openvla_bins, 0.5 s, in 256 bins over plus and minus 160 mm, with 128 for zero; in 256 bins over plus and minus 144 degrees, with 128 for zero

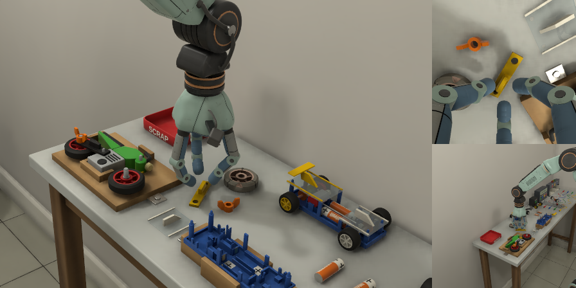R -24 48 948, -5 87 49, -95 -19 25, 25, tips 0 -20 146, 17 10 146, -18 10 146. Base. Camera 1325, 5 -87 -49

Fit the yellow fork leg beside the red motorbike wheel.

129 135 131 128 127 128 46 128 128 128 128 128 128 128 128 128 128 128 128
